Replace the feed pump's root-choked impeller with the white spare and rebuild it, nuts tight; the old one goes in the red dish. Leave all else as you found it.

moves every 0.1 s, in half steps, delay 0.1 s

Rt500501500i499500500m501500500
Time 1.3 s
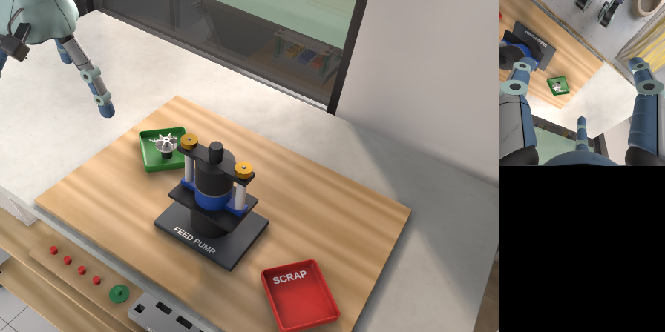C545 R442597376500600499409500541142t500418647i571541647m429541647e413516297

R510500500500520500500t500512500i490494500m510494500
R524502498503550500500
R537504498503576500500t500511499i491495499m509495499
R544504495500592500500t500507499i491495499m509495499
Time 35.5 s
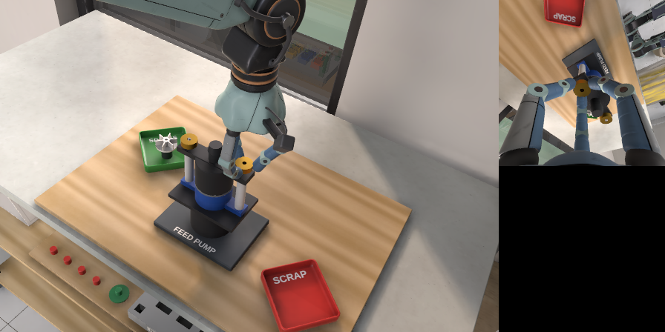C545 R507620372500600500400500506023t500481646i517510646m484509647e441529323

R509464502500514500500
R520466503500530500500
R536496505500554500500
R550530507500576500500
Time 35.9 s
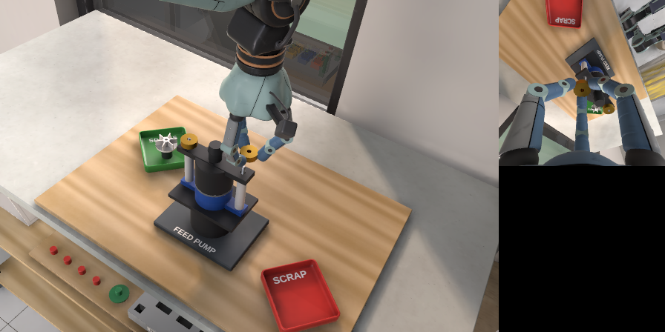C545 R510614372500600500403500522023t500481646i517510646m484509647e443530324

R556550509502592501500
R557558510502600501500t500507497i491495496m509494496
R558560509500604500500t500508497i490494495m510494495
R557560508500604500500m511493495
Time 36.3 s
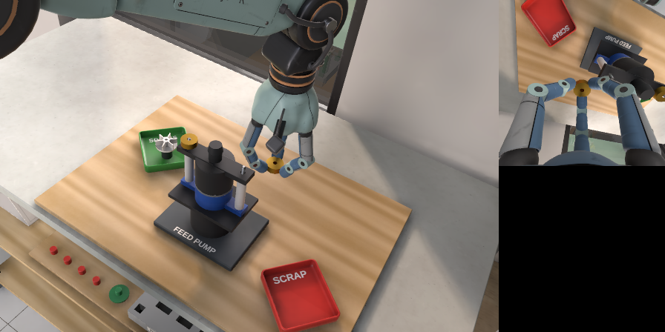C545 R522626374499600500440500580022t500481646i517510646m484509647e455539329

R556562509501606498500
R553564510501606498500
R542568507501604498500t500509496
R532576504500604500500
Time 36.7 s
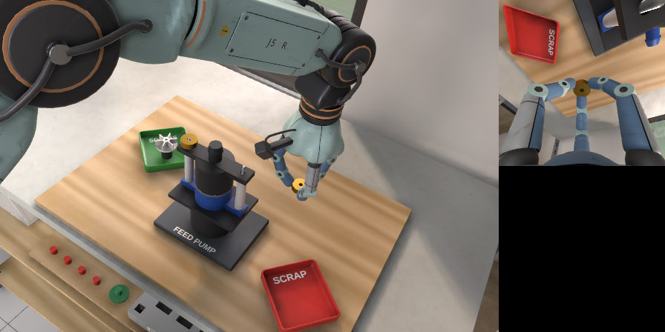C545 R534640376499600500516500599022t500481647i517509646m484509647e465551333

R520580503500604500500
R509580502501598498500
R502574501501576498500
R500564500501548498500
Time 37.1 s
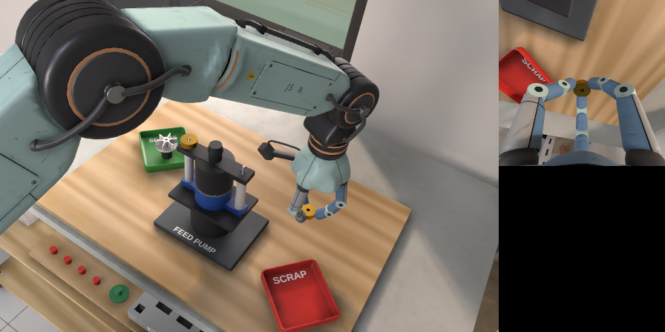C545 R538657377500600500579500562022t500481646i517509646m484509647e471559336

R500546500500522500500
R500526500t500507497i491495496m509495495
R500512500t500506498i493496497m507496496
R500502500501500498500
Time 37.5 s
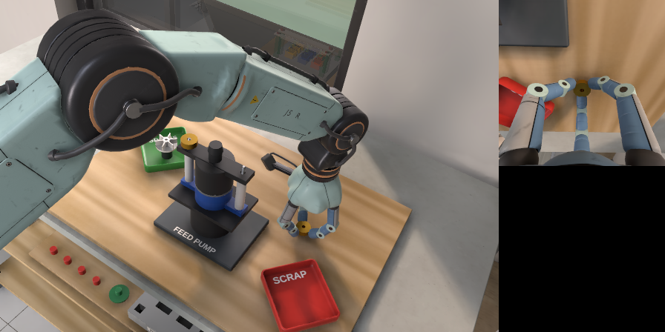C545 R538666377500600500587501549022t500481646i517509646m484509647e472562337

hold
hold
Rt500505498i495497498m506496498
Rt500502499i498499499m502499499
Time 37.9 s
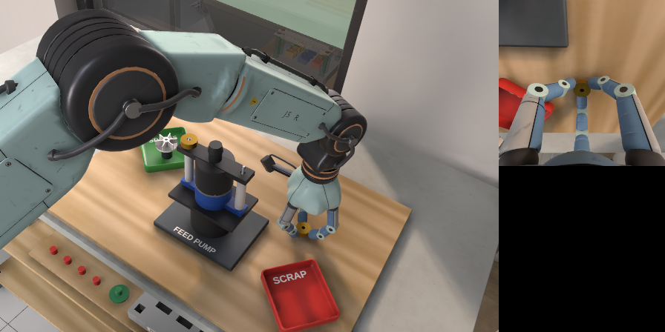C545 R538666377500600500587500549023t500481647i517510646m483509646e472562337

Rt500499500i501501500m499501500
Rt500497500i503501500m497502500
Rt500497500i502501500
Ri502501500
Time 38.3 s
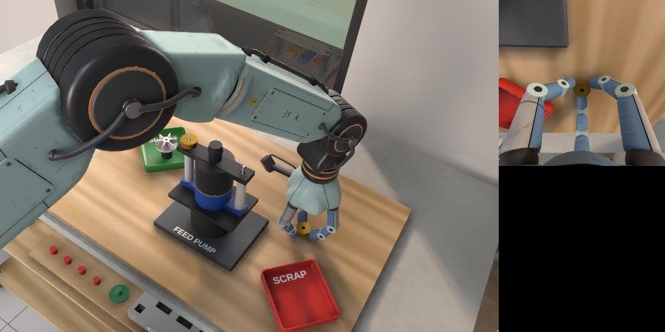C545 R538666377500600500587500549028t500478647i520511647m481511647e472562337

Ri501501500
Rt500499500
R500498500
R500482500
R500460500500506500500m499500500
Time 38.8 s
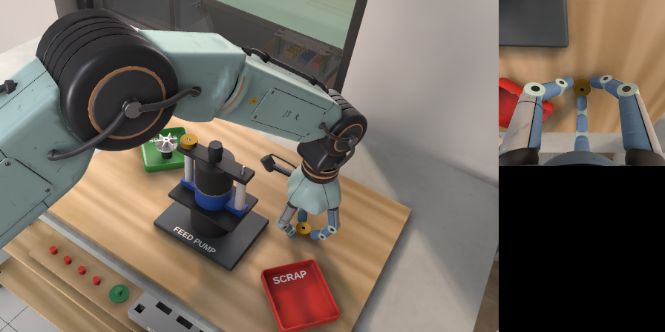C545 R538664377500600500587500549031t500476647i520512647m480512647e471561337

R498426499502536501500
R497398500502570501500
R494388501500588500500
R486392502499592502500
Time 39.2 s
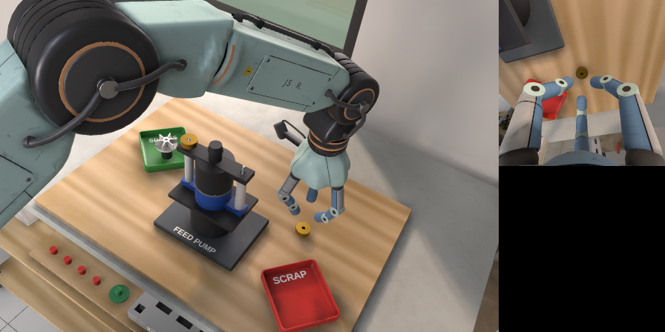C545 R537644377501600500600499506031t500476647i520512647m479511647e467553334

R472402504500590503500
R457414508502586501500
R437428510500586500500
R420436513499590502500
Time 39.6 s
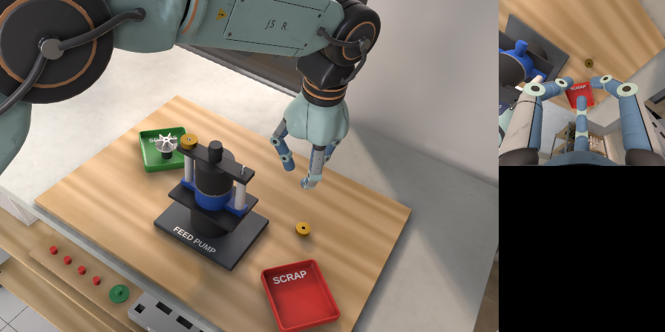C545 R528625378501600501582500443031t500476647i520512647m479511647e457542331

R407446517500594503500
R396452519500600503500
R391456518500602503500
R391458518502602501500
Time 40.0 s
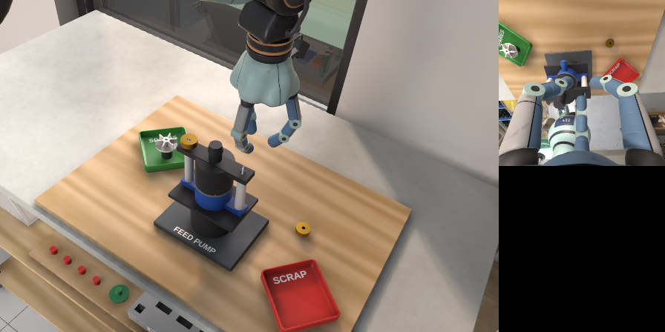C545 R506614382500600500522500402031t500476647i520512647m479511647e442531327

R398468516499594502500
R408482516500584503500
R438500513500564503500
R468514506500540503500
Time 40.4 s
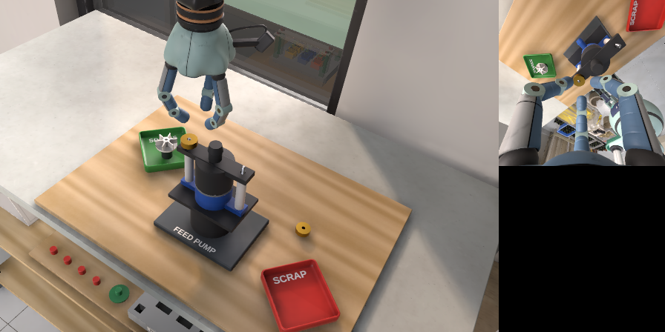C545 R487610385501600500462500408031t500476647i520512647m479511647e431525322

R489514502499520502500
R497506500500506500500
hold
hold
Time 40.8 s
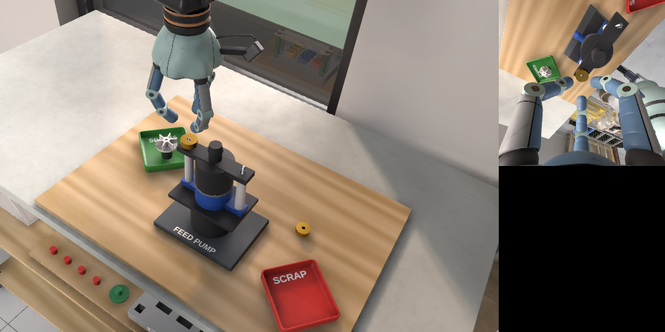C545 R485612386500600500454500411031t500476647i520512647m479512647e431525322

R503514500t500506500i496498500m505498500
R503528500
R500532500i496498500m505498500
R500528500t500502499i498499499m502499499
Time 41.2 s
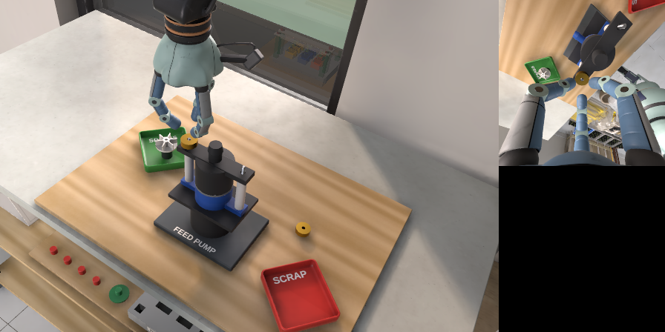C545 R485616386500600500454500411022t500482647i517510647m484510647e431525323

R500524500t500505498i494496497m506496497
R500520500t500502499i498499499m502498499
R500518500t500504499i495497498m505497498
R500514500500492500500t500506498i493496497m507496497
